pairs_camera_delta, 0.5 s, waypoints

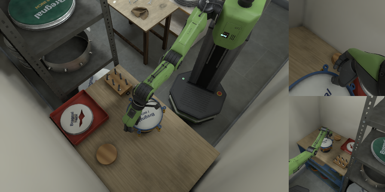R -53 153 1007, 3 48 88, -66 67 -34, 23, tips 15 28 124, 24 66 125, 6 66 125, -10 40 65. Base. Camera 1116, 0 -46 -89

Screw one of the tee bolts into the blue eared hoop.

position x=+39 y=-78 z=-34 rotation rx=+1.2 ry=-2.8 rz=-1.4 grip=-1 thumb thumb_x=+0 thumb_y=+0 thumb_z=+0 index index_x=+0 index_y=+1 index_z=+1 middle middle_x=+0 middle_y=+0 middle_z=+0 ring ring_x=+0 ring_y=+0 ring_z=+0 | base forward=+0 left=+0 turn_left=+0.0
